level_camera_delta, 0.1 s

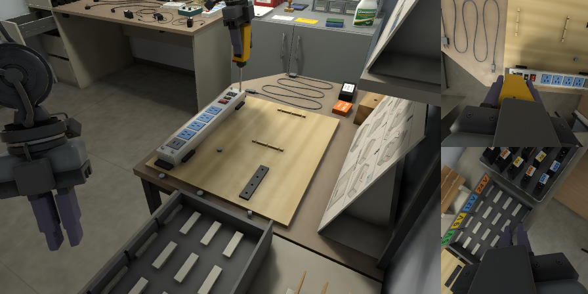R -218 333 231, 10 91 -41, -97 0 -25, 14. L 61 328 897, 16 98 -11, -57 0 -82, 46. Base. Camera 531, -2 63 78, 100 3 0

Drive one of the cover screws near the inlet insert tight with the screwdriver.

R501500500 L500508501500502500490 B500500499
